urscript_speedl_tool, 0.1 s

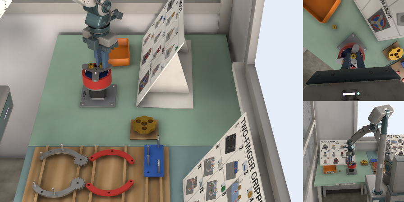R -166 975 1364, 0 100 0, 81 0 -59, 17. Base. Camera 1104, 0 64 77, 100 0 0

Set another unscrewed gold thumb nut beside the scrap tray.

speedl(in_tool([0.000, 0.000, 0.000, -0.04, 0.00, -2.02]), a=5)
rq_move(233)
set_base([0.000, 0.000, 0.00])
